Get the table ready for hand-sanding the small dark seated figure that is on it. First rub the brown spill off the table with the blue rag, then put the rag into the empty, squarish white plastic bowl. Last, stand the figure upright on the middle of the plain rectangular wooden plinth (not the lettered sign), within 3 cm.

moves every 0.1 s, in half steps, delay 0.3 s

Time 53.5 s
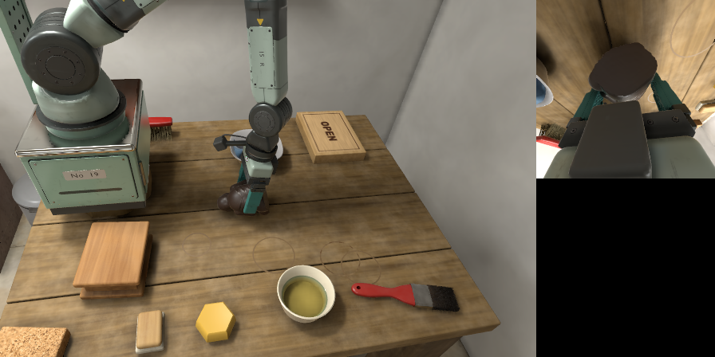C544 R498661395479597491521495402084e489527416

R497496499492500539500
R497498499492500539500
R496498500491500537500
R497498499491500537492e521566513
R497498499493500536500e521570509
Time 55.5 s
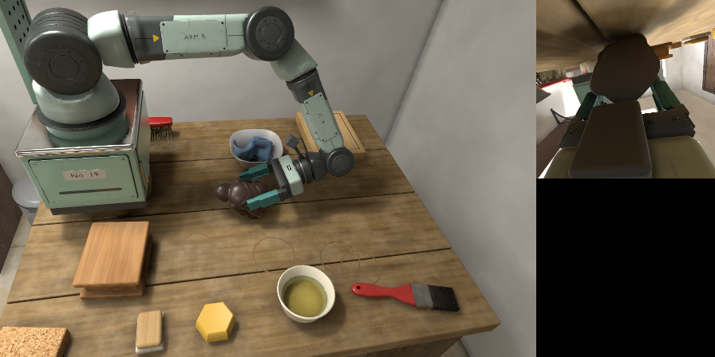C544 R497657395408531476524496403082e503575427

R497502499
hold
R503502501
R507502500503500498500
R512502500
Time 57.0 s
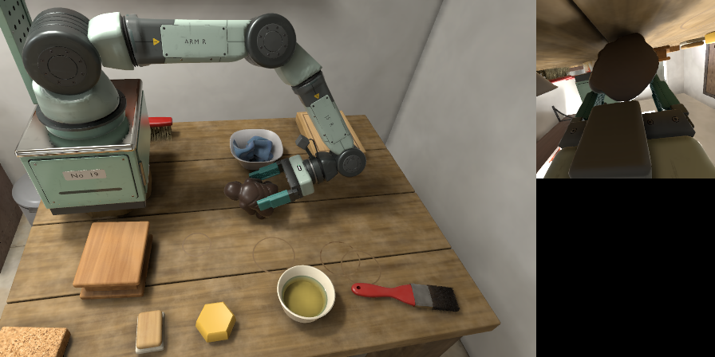C544 R503657395408533479523499403081e504577424

R507508500507500496500
hold
R504508502504500495500
hold
hold
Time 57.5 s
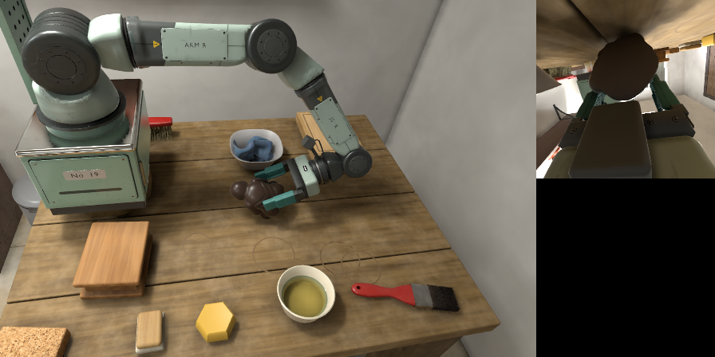C544 R506656395408534480522501402081e505579422

R498502501
R490494499
R477492497504500502500
R466492494501500509500
R457496490501500513500
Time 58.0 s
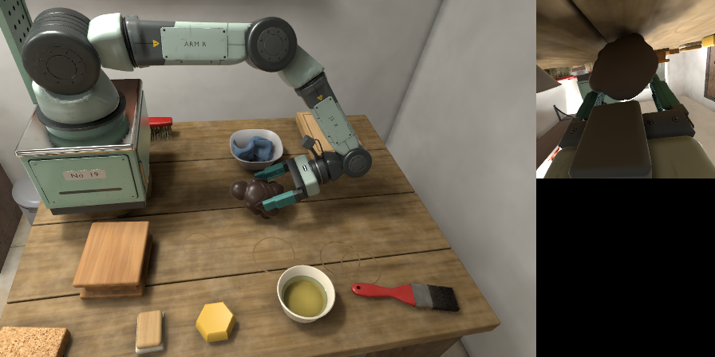C544 R506656395409536480522501402081e504578422

R449498488500500516492
R444498486499500519500
R441500486500500521492
R448500486499500519500
R471500494500500512500
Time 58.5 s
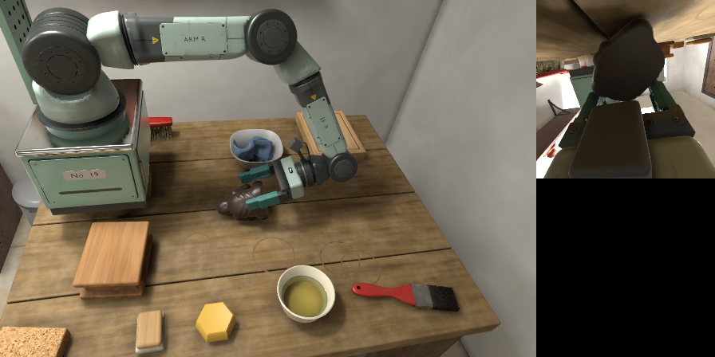C544 R495655393406527480522504402074e504575423

hold
R500500500
R500500500500500500492
hold
R500500500500500500492
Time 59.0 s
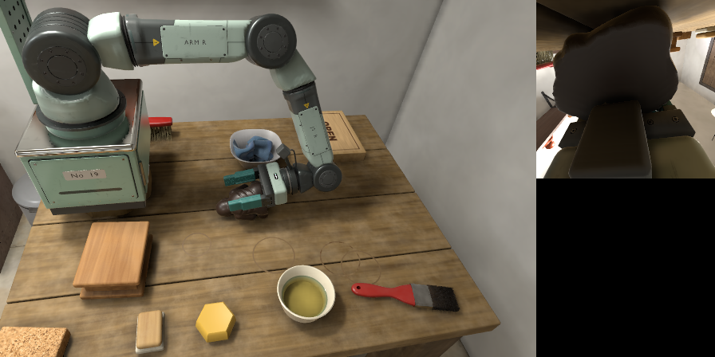C544 R487655391403516480521506402066e504577423

hold
R500500500500500500492
hold
R500500500500500500540
R500496500500500500540
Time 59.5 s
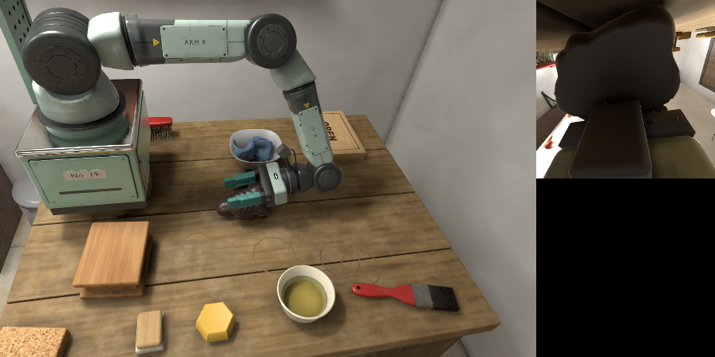C544 R487655391403516480521506403044e504577423

R502492499500500500540
R502486499500500500540
R503484501501500497540
R503484501502502487540
R503486501505502472533
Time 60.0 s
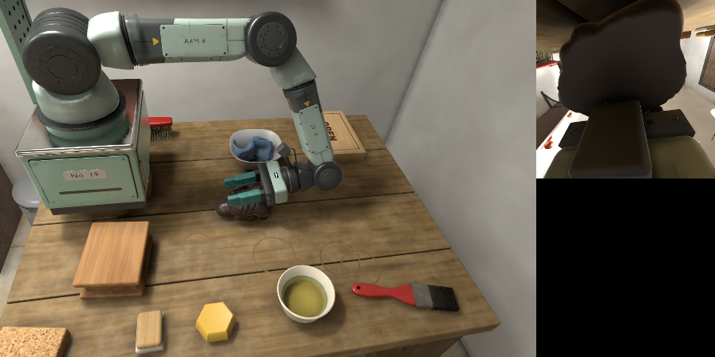C544 R487654391403517480521506403042e504576423

R505490501508502458500
R506492503508502449500
R506492503509502444500
R507490505511500443500
R509490504511502443500
